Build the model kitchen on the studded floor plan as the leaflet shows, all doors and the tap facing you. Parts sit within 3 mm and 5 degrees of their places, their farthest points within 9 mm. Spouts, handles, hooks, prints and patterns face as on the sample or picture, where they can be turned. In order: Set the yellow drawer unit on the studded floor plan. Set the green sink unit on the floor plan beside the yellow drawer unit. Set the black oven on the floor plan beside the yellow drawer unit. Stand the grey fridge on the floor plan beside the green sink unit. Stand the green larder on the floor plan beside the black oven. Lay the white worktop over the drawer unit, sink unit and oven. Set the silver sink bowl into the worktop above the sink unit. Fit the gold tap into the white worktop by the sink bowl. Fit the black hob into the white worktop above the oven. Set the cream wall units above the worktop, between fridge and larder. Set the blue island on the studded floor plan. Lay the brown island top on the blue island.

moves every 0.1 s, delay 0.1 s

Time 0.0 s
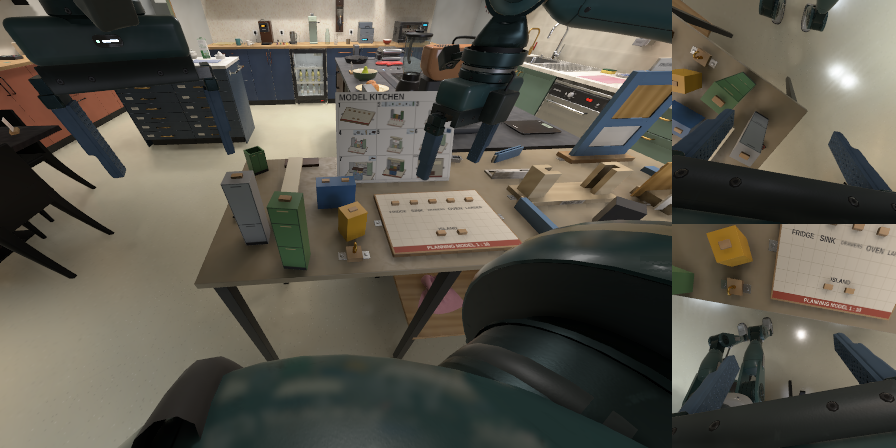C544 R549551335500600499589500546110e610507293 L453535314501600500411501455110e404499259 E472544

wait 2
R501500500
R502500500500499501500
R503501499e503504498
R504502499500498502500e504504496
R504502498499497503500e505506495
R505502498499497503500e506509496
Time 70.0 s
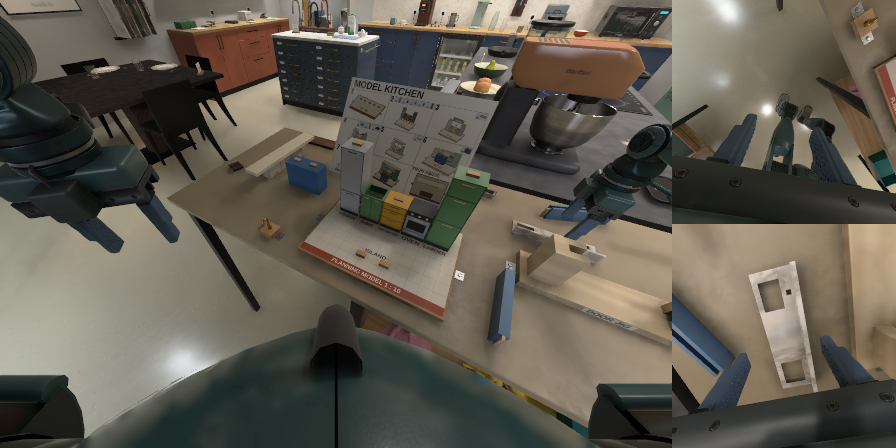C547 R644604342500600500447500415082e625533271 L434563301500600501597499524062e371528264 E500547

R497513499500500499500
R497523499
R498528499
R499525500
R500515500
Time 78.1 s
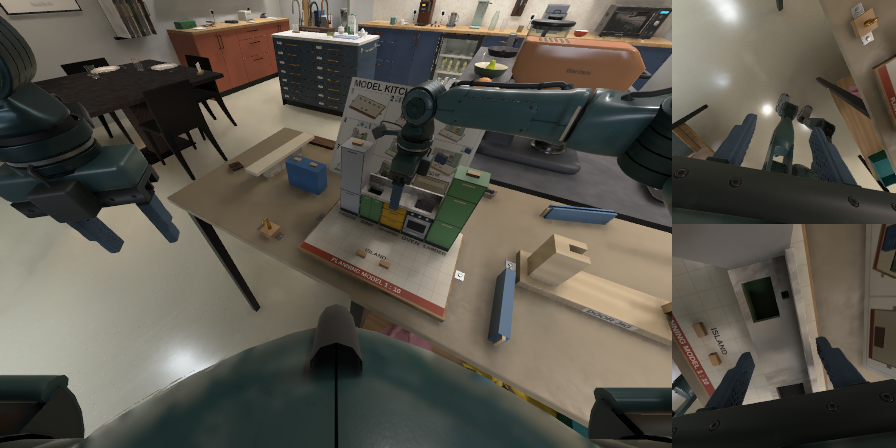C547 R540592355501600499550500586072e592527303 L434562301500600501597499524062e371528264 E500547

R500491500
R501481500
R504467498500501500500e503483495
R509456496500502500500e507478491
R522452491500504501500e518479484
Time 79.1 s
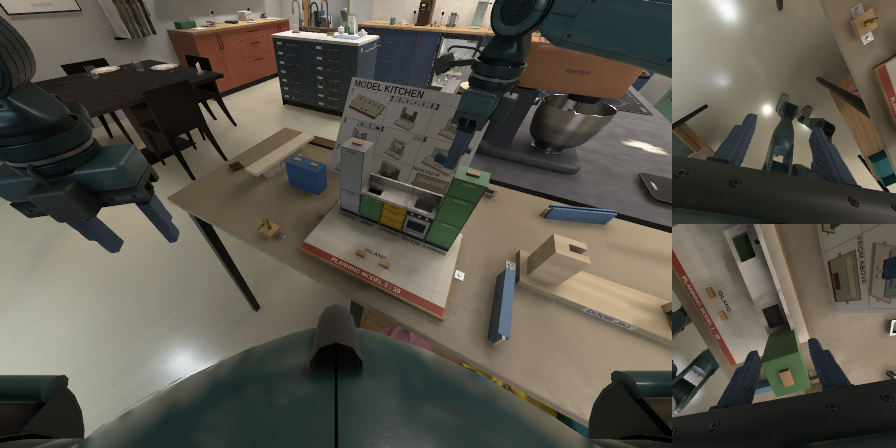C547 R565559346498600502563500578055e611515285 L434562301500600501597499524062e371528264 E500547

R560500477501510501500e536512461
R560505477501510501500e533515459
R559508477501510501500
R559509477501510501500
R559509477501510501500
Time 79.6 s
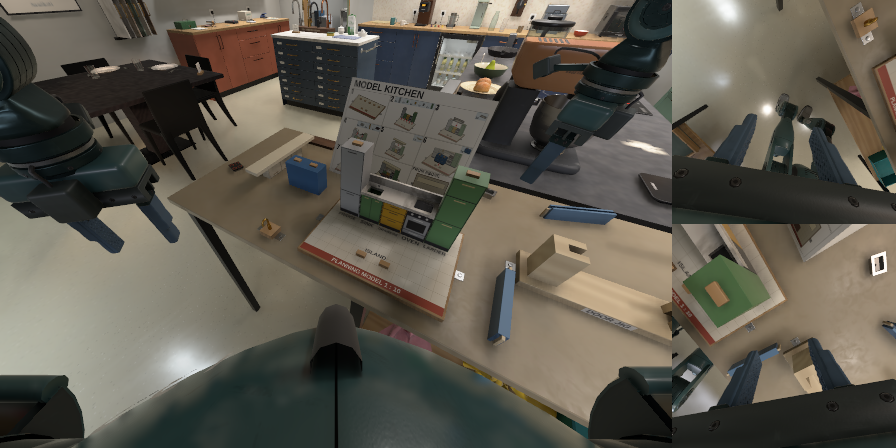C547 R596561333496600505576500565055e628524263 L434563301500600501597499524062e371528264 E500547

R559509477501510501500
R558509477501510501500
R558509477501510501500
R555509479501509501500
R549508481501508500500
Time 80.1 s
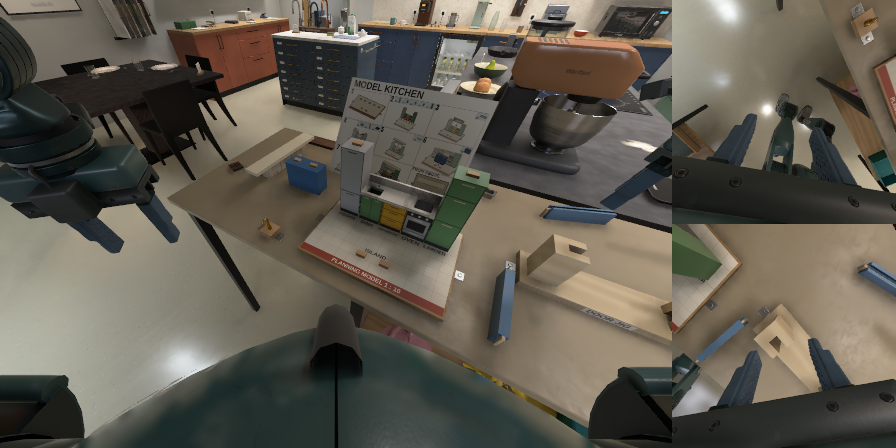C547 R627566321494599508587501550055e634534245 L434563301500600501597499524062e371528264 E500547

R536506486501506500500
R521503492501504500500
R510501497
hold
R500500500
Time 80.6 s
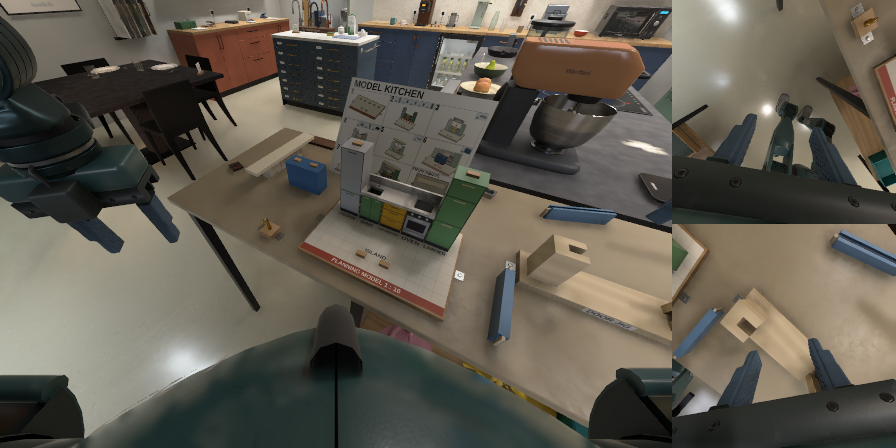C547 R638567316495599510590500544055e634536240 L434563301500600501597499524062e371528264 E500547

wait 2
B499499507
B498498520
B496496536
B495494549
B494492559
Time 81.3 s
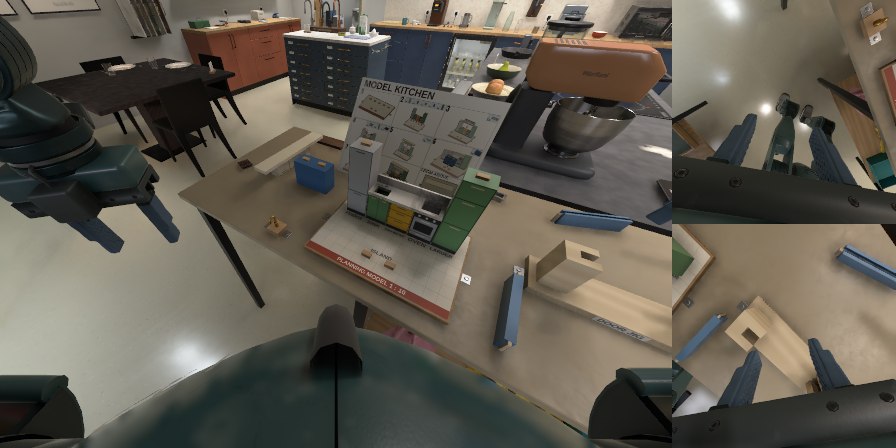C547 R638567316495599510590500544055e634536242 L434563301500600501597500524062e370528261 E500547

B493491567
B492491572
B492491574
B492491574
B493491570
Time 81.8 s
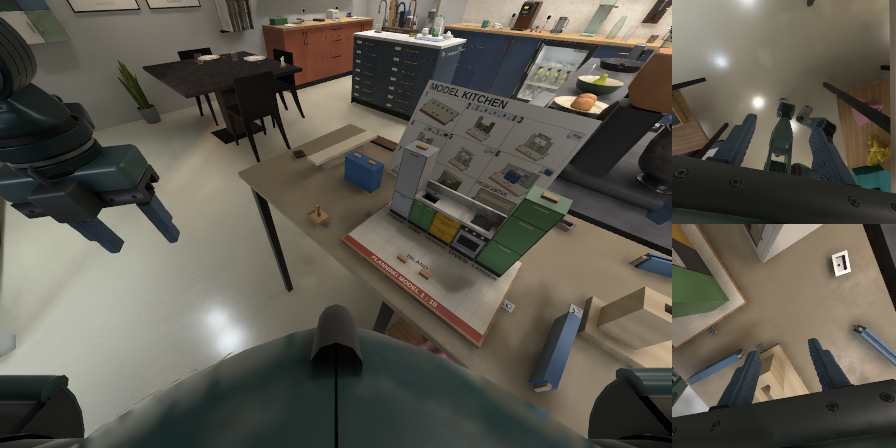C547 R638567316495599510590500544055e634536243 L434563301500600501597499524062e370528260 E500547

B494492562
B494493553
B495495540
B497497527
B499499513
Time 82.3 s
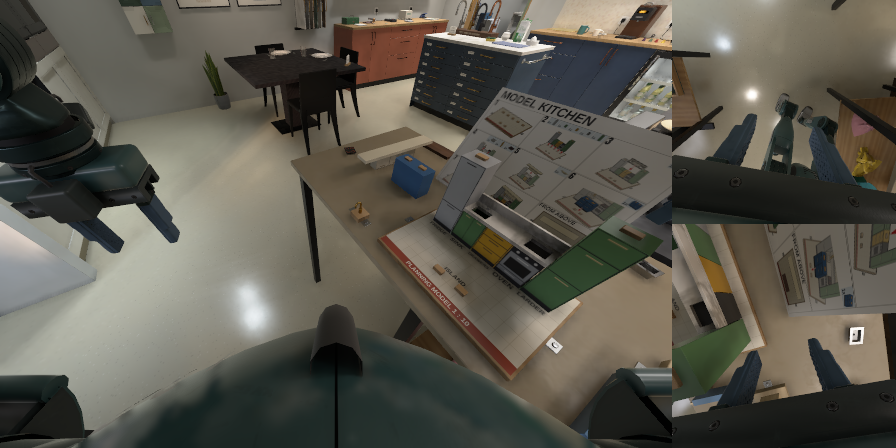C547 R638567316495599510590500544055e634536241 L434563301500600501597499524062e371528263 E500547

hold
hold
hold
hold
hold
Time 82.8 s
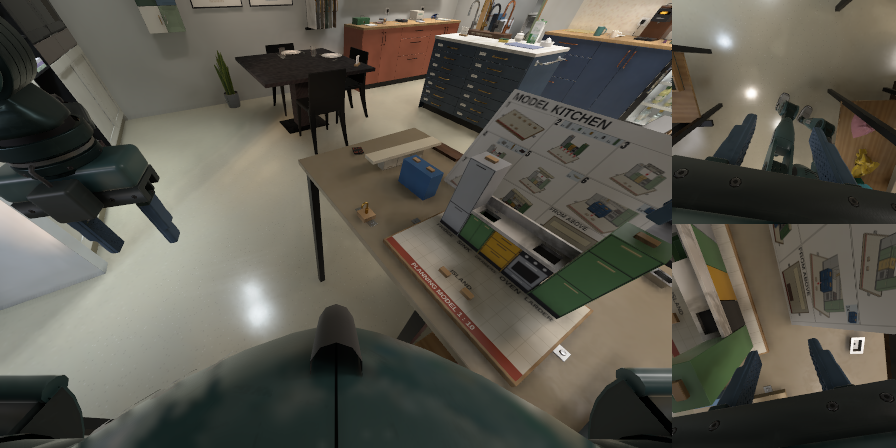C547 R638567316495599510590500544055e634536240 L434563301500600501597499524062e371528264 E500547

R507498499500501500500
R517497498
R532494497501503500500
R545496496501504500500
R550510495500504500500
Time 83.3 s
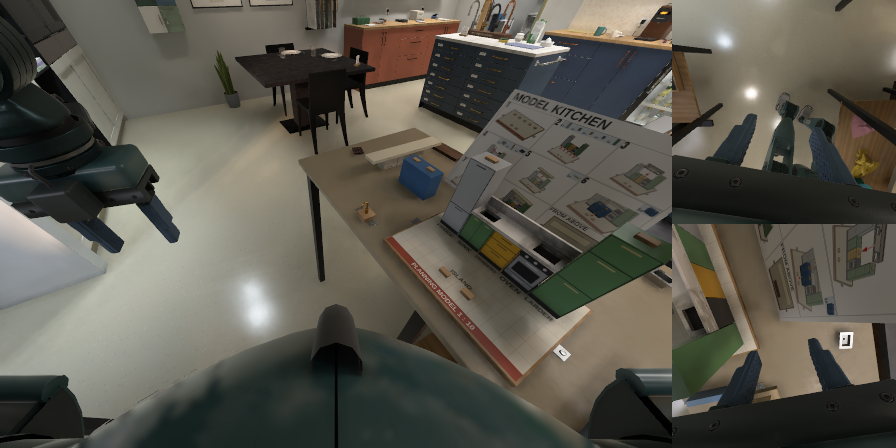C547 R650565315495599511591500541055e634536240 L434563301500600501597499524062e371528264 E500547

R550528495500504500500
R548541495501505500500
R544547496501504500500
R541551496501504499500
R539552497501504499500
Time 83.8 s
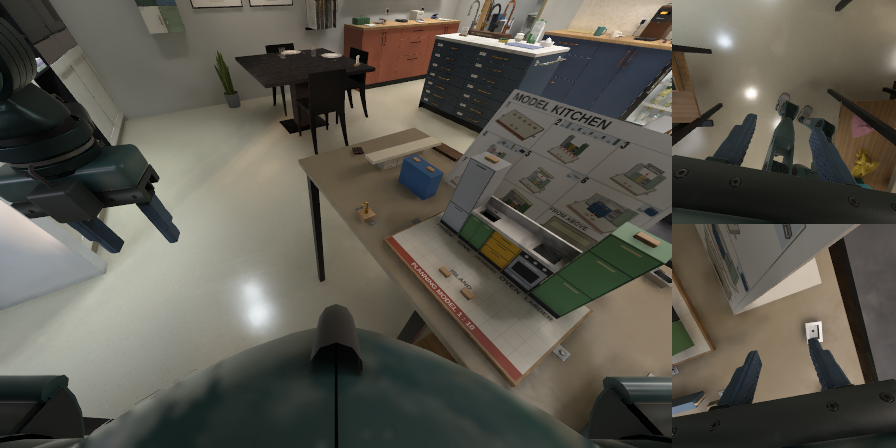C547 R674586313495599512594501534055e634537244 L434563301500600501597499524062e371528264 E500547

R534550497501503499500
R528546498501502499500
R517535499
R507522500500501499500
R501511500
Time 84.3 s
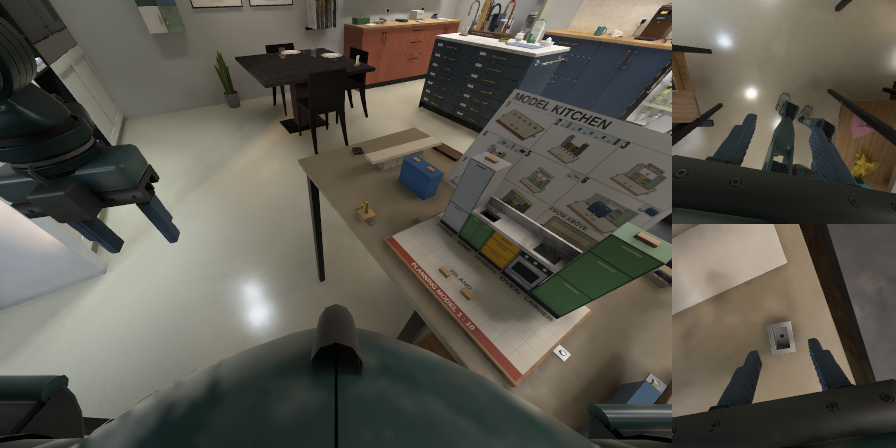C547 R686606311496599513595500531055e632541255 L434563301500600501597499524062e371528264 E500547

hold
hold
hold
R498507500500501500500
R496514500500503500500
R497516500
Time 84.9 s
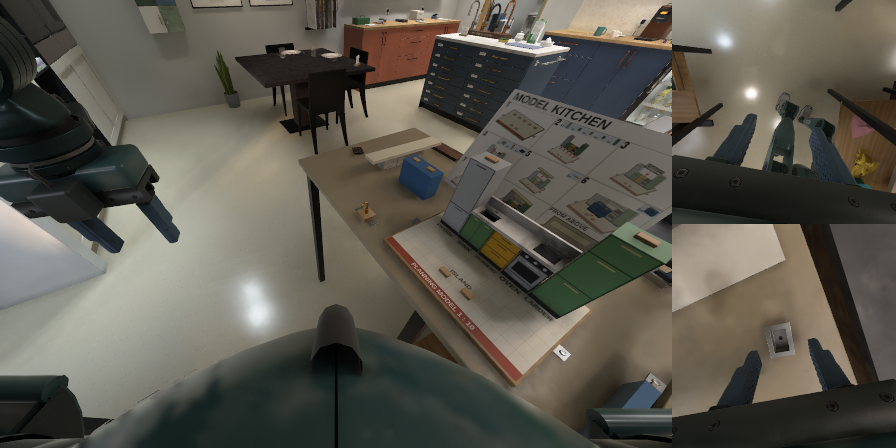C547 R685609311496599513596500529055e632542255 L434563301500600501597499524062e371528264 E500547

R499514499
R500508500
R500503500e500498502
Re500496502
hold
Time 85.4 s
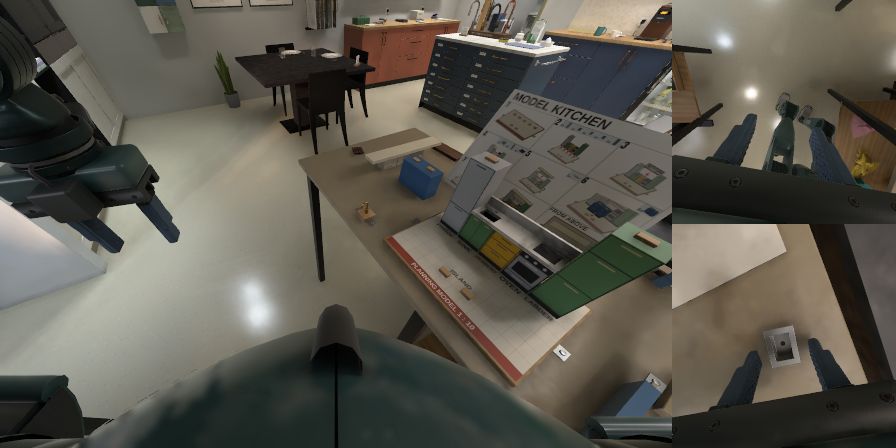C547 R685614311496599513596500528055e632542255 L434563301500600501597500524062e371528264 E500547

hold
R500500500500500500460
R500500500500500500460
R500500500500500500460
R500500500500500500460
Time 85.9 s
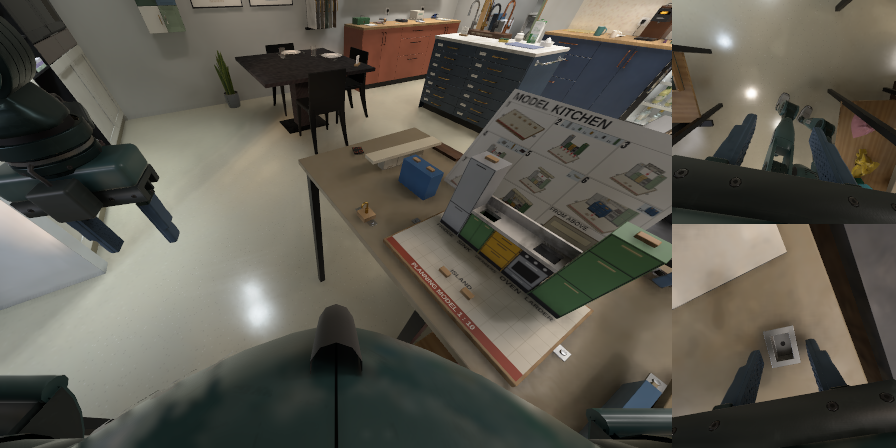C547 R685614311496599513596500528041e632542256 L434562301500600501597499524062e371528264 E500547

R500500500500500500463
hold
R500499500
R500492500
R499482500
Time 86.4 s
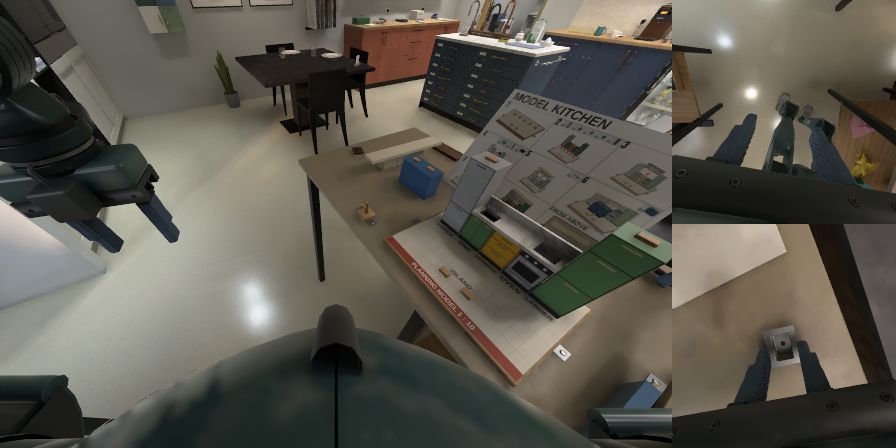C547 R685613311496599513596500528032e632541255 L434562301500600501597500524062e371528264 E500547

R498466500
R496452500500500501500
R490442502
R484439503500499501500
R481437504500498500500
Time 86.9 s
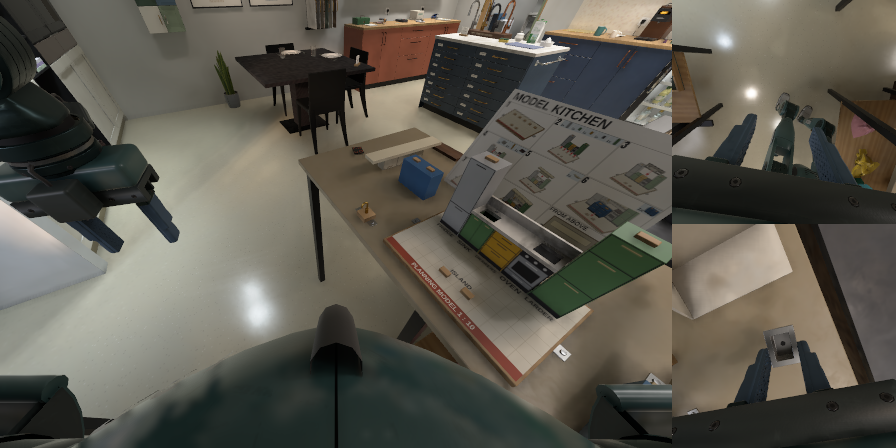C547 R681587312496599514596500528032e633536248 L434562301500600501597500524062e371528264 E500547

R481437504
R480437504499499500500
R478439505499498501500
R470445507e497482509
R459453510500497500500
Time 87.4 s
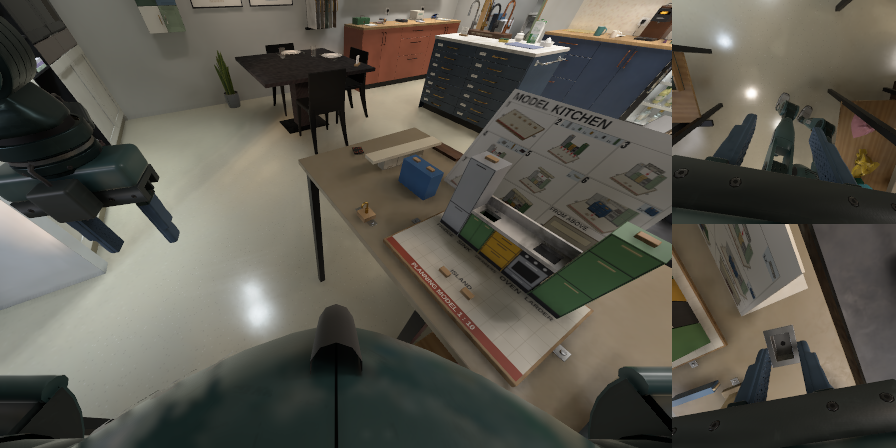C547 R669555315496599513595500531032e632529250 L434562301500600501597500524062e371528264 E500547

R448472512500496500500
R441491514500496501500
R436504516500496501500
R434508516500495501500
R434509516500495501500
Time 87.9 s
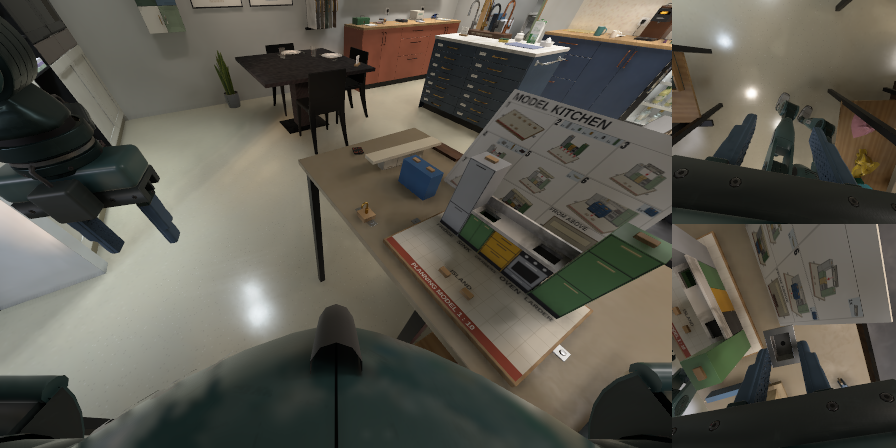C547 R638549322496599513593499537032e633530249 L434563301500600501597500524062e371528264 E500547

R434509516500496501500
R435510516500496501500e496492513
R435510516500496501500e494489517
R435510516500496501500
R437515515500495501500
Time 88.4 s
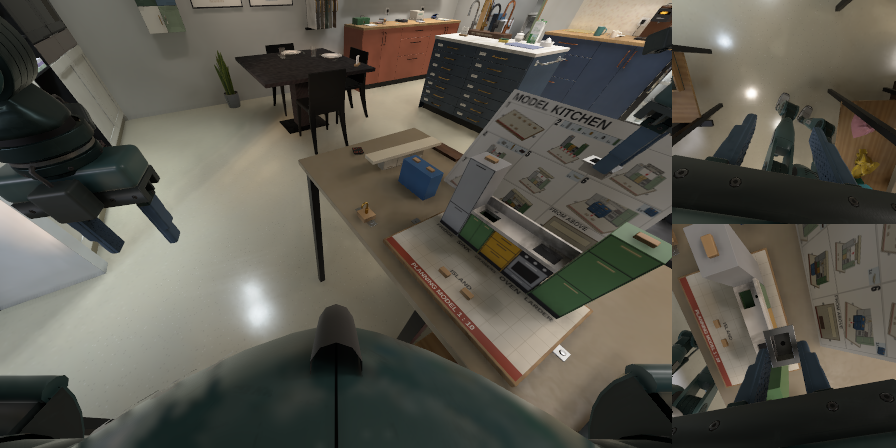C547 R604553330495599513590499544032e630526257 L434563301500600501597500524062e371528264 E500547

R450528512
R466543509500498501500
R483553505
R495553502e503511497
R500542500
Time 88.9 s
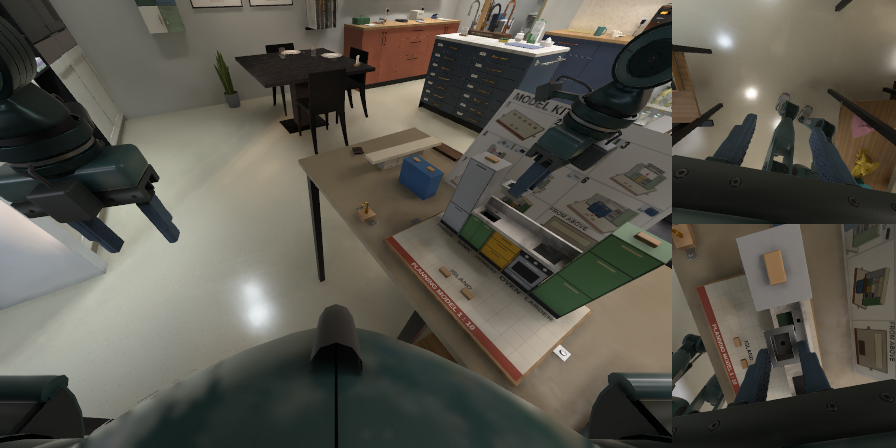C547 R589575334494599512588500548032e629529262 L434563301500600501597499524062e371528264 E500547

R500526500
R500512500
hold
hold
hold
R500501502501499501500
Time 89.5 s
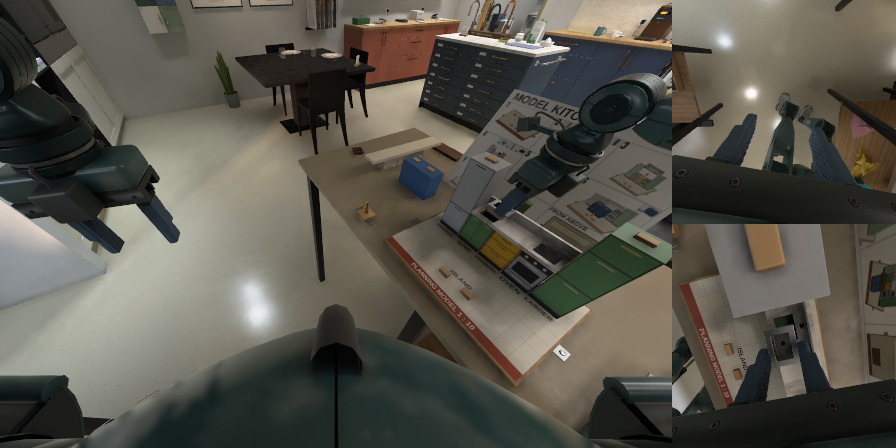C547 R589582334493599513588500548032e629530262 L434563301500600501597499524062e371528264 E500547

R500504504504499502500
R500507507506499504500
R500509507506499504500
R500508505504499502500
R500507502502500501500
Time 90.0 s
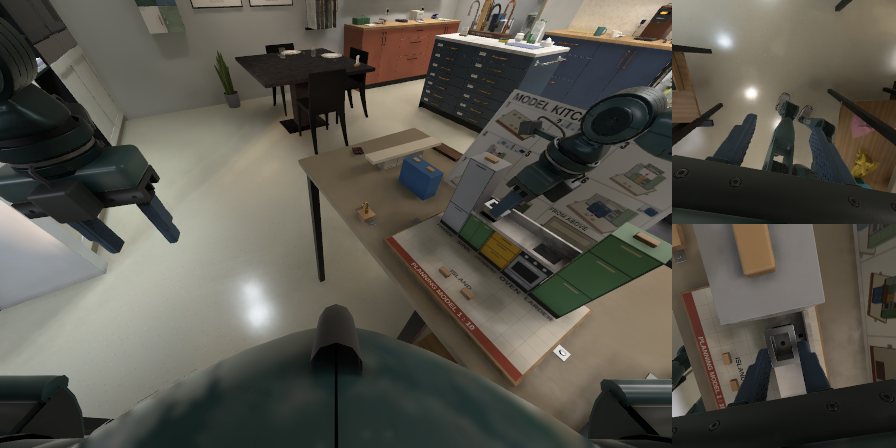C547 R589586337488597520587500549032e630533259 L434563301500600501597499524062e371528264 E500547

R500505500
hold
R501501498
hold
R501501498497500498500
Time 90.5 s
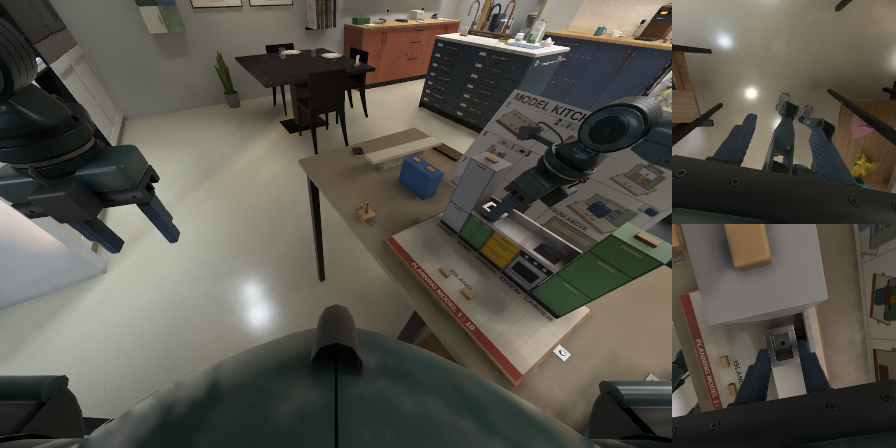C547 R589587337488597521587500549032e631533258 L434563301500600501597499524062e371528264 E500547

R500501499495500497500
R500502500493500496500
R500502501494500496500
R500501500496500498500
R500500500
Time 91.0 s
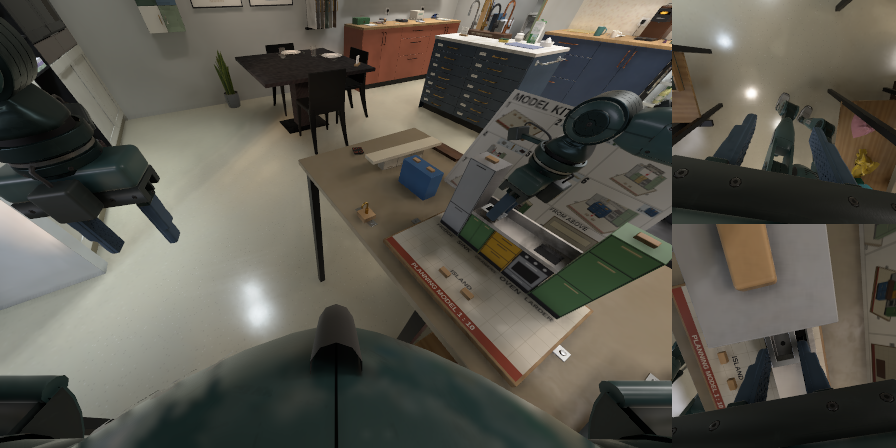C547 R589588337493599512587500549032e629532264 L434563301500600501597499524062e371528264 E500547

hold
hold
R500502500
R500505499
R500506499
R500504499
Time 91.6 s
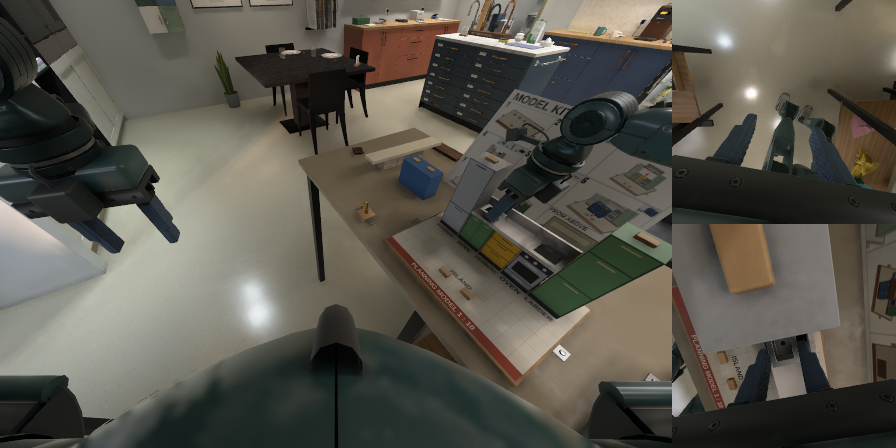C547 R588589337493599512587501549032e629532264 L434563301500600501597499524062e371528264 E500547

hold
R500501500500500500510
R500501500500500500504
R500499500
R500493500
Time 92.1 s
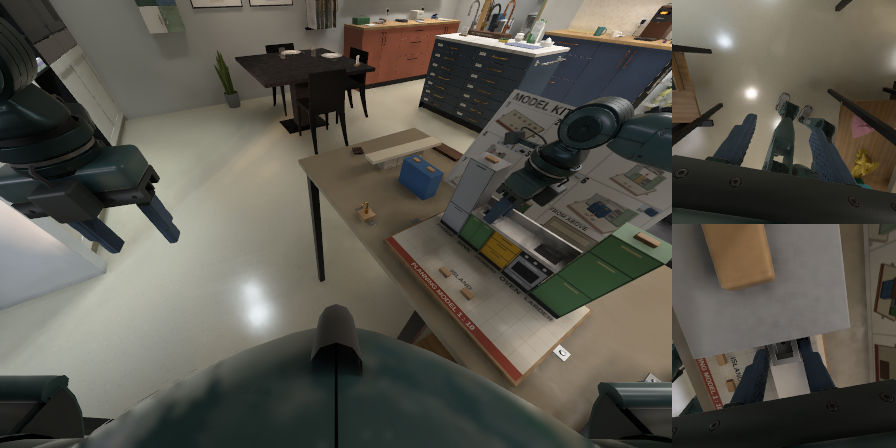C547 R588590337493599512587501549036e629532264 L434563301500600501597499524062e371528264 E500547

R499485500
R494474499500503500500
R486469497499507500500
R469480494498516499500e491486515
R454496493497524499493e487487523
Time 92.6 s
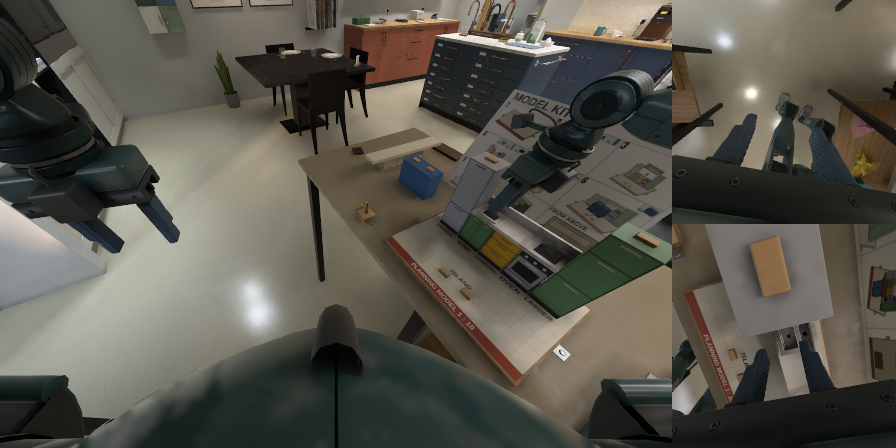C547 R584579336494599512591501542036e627528267 L434563301500600501597500524062e371528264 E500547

R447506495497529499500e481488531
R448509499497530500500e476490535
R449509504497531500500e471491538
R449509509497532501500e465492540
R451509516497533501500e461494539
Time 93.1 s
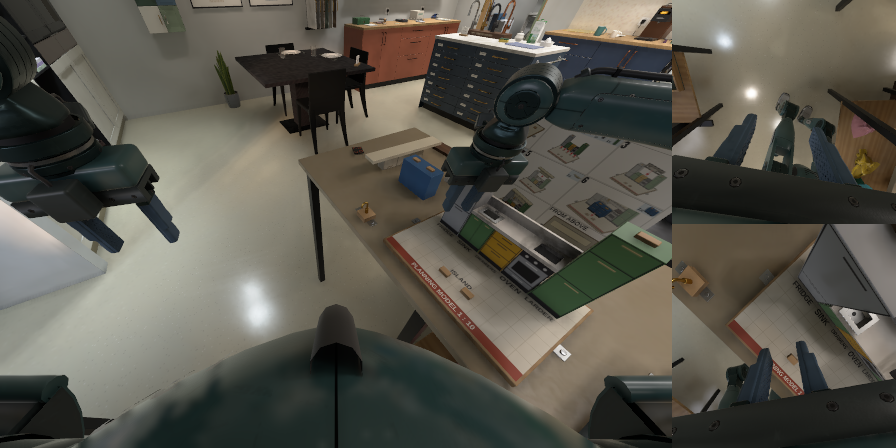C547 R557582336501600508599500490029e613523286 L434563301500600501597500524062e371528264 E500547

R453510521497533502500e459498536
R456509526498532502500e456500533
R459509530498531502500
R462509535498530502500
R465509540498529502500
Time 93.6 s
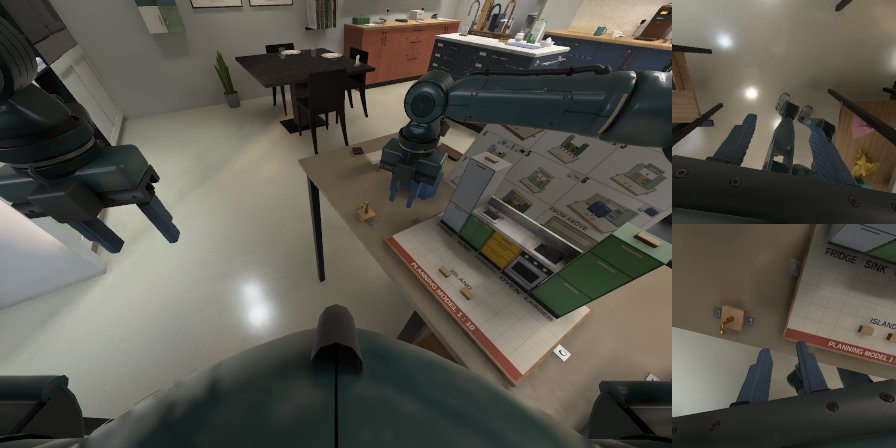C547 R534587349502600502577499436029e589523304 L434563301500600501597500524062e371528264 E500547

R470512539499526502500
R478516532500521502500
R488517519500513502500
R497515508
R501509503
